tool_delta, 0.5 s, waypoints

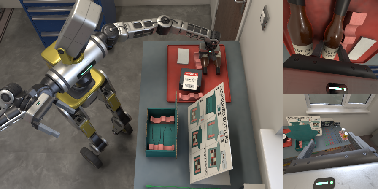R -343 903 447, 84 40 -37, -24 -34 -91, 110. L 282 1408 1104, -13 98 14, -99 -14 8, 46. Base. Camera 1438, -6 85 52, 100 7 0

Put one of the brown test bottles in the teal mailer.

R500500500 L494498455500500500490 B500500500
